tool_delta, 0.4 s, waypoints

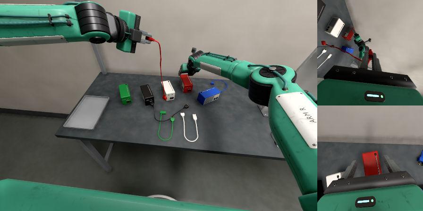R 190 506 761, -7 81 59, 99 0 12, 84. L -42 190 521, 60 42 69, 25 -91 33, 12. Camera 611, 0 74 67, 100 0 0

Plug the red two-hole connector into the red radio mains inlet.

R476501517501500498500 L500500500500500500488
